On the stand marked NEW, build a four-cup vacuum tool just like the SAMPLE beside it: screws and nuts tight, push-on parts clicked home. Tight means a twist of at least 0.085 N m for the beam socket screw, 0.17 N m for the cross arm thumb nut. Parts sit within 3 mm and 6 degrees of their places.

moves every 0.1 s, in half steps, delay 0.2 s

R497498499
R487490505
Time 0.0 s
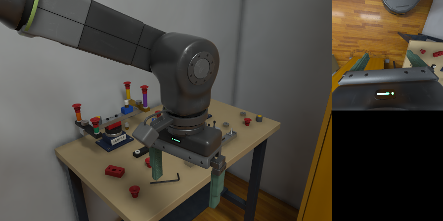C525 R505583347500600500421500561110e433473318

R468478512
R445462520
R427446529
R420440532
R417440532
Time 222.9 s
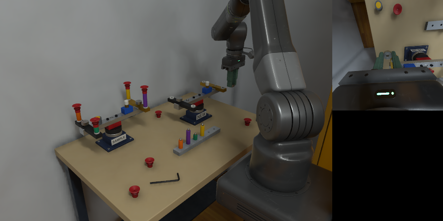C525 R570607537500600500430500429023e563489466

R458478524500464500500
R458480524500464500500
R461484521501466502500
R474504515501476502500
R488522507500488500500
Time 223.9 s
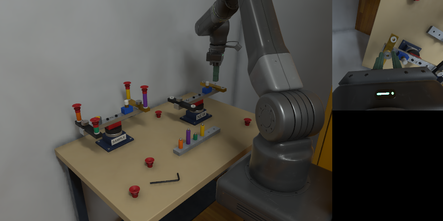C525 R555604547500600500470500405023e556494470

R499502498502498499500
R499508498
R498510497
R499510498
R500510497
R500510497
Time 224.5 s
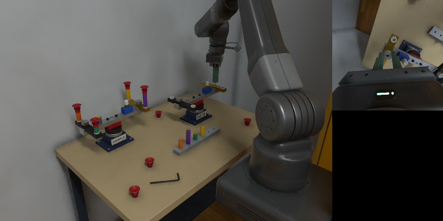C525 R555606547500600500471500404023e555494470

R500508497
R500508497
hold
R499500498
hold
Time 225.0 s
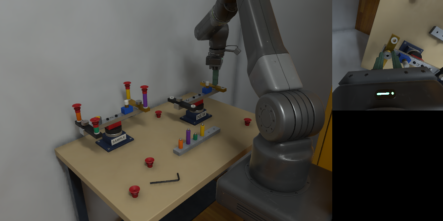C525 R555609547500600500471500404023e555496472

hold
R499500498500544500500
R500500497501588502500
R500500497501604502500
R500500497500604500500
R500500497500604500500
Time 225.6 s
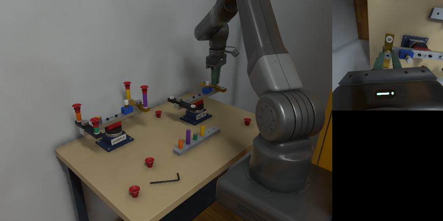C525 R555609547500600500434500424023e555496472

R500500497500604500500
R500500497500606500500
R500500497500606500500
R500500497500604500500
R500500497501604502500
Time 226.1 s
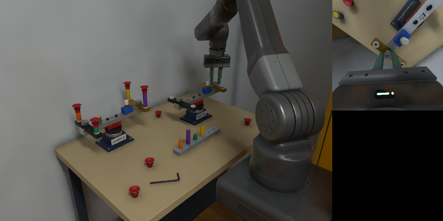C525 R555609547500600500401500512023e555496472

R500500497501606502500
R500500497500606500500
R500500497500604500500
R500500497500604500500
R500500497500606500500
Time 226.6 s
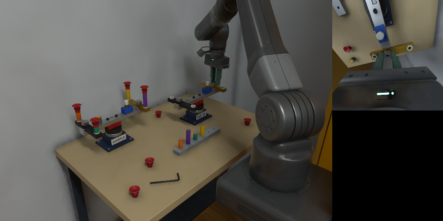C525 R555609547500600500455500589023e555496472

R500500497502606499500
R500500497502604499500
R500500497500604500500
R500500497501604502500
R500500497503598500512
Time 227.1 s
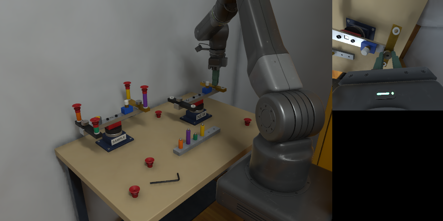C525 R555609547500600500549500587023e555496472

R500500497500562500500
R500500497500522500500
hold
hold
hold
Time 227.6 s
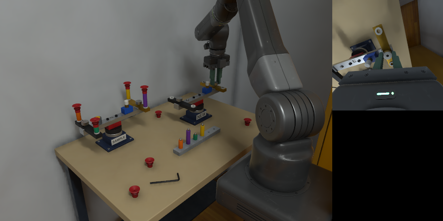C525 R555609547500600500588500547034e555496472

R499498498500492500500
R499498498500454500500
R500498497500414500500
R499496496500394500500
R500498497500390500500
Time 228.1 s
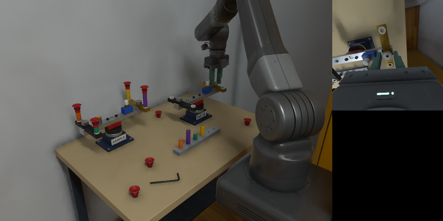C525 R555610547500600500575500566035e555496472

R500498497502390499500
R500498497500390500500
R499498498500390500500
R499498498500392500500
R500498497500392500500
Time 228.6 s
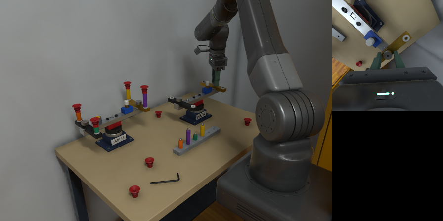C525 R555609547500600500482500598035e555496472

R500498497500390500500
R500498497500390500500
R500498497500390500500
R500498497500390500500
R499498498500392500500
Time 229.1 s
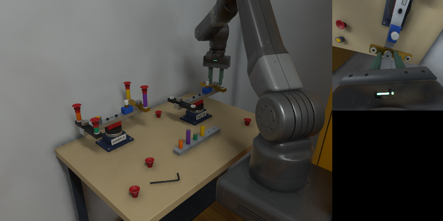C525 R555609547500600500407500536035e555496472

R499498498502392499500
R500498497502390499500
R499496496500390500500
R500496497500390500500
R500498497500390500500
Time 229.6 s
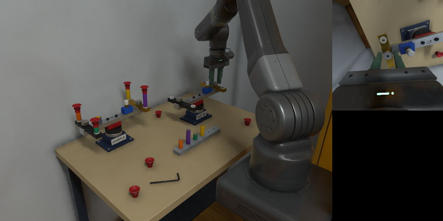C525 R555609547500600500421500438035e555496472

R500498497502390499500
R499498498502392499500
R499498498500392500500
R500498497499390498500
R500498497502390499500
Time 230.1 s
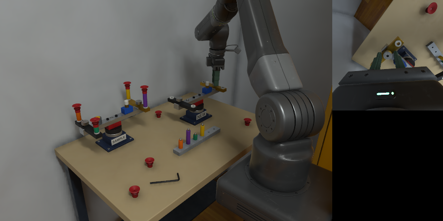C525 R555609547500600500512500401035e555496472

R499498496500390500500
R500498497500390500500
R500498497500392500500
R500498497500398500500
R500498497500436500500
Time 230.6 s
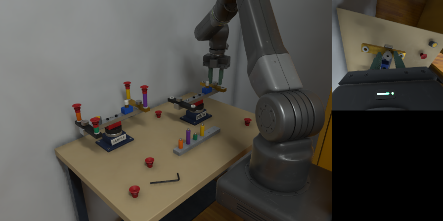C525 R555609547500600500591500459035e555496472

R499498498500478500500
hold
R500498497500500500466
R500498497
hold
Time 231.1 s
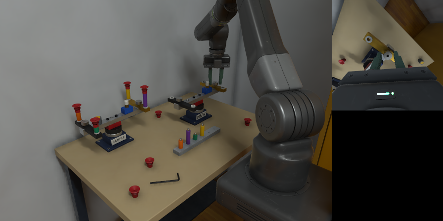C525 R555609547500600500600500497035e555496472

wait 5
R499498496
hold
hold
R499498496503546500500
R499498496503592500500
R499498496500608500500
